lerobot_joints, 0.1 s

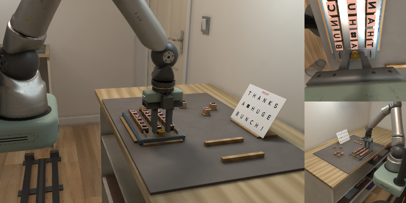R joints 50 30 30 120 -25 36 -94, 435 -180 49, 0 1 -100, 100 2 0, 31. Torso joints 521. Base. Camera 138 -979 411, 30 90 -31, 95 -31 3
{"j1.pos": 50.0, "j2.pos": 30.4, "j3.pos": 30.2, "j4.pos": 119.9, "j5.pos": -25.0, "j6.pos": 36.1, "j7.pos": -94.0, "grip.pos": 28, "t1.pos": 521.4, "forward.pos": 0.0, "left.pos": 0.0, "turn_left.pos": 0.0}

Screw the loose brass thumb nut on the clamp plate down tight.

{"j1.pos": 54.4, "j2.pos": 31.9, "j3.pos": 35.7, "j4.pos": 119.8, "j5.pos": -30.1, "j6.pos": 37.6, "j7.pos": -112.5, "grip.pos": 28, "t1.pos": 521.4, "forward.pos": 0.0, "left.pos": 0.2, "turn_left.pos": 0.0}
